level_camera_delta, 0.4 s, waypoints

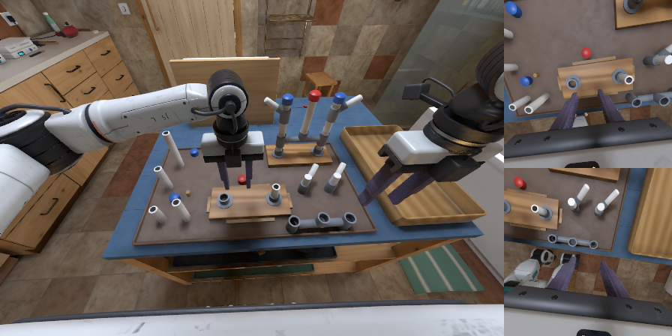R 278 321 185, 0 100 0, 100 0 6, 59. L -41 393 273, 0 100 0, 100 0 7, 49. Base. Head -2 50. Camera 544, 0 77 64, 100 0 0

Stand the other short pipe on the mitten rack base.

R500500500500500500500 L352495473499501500500
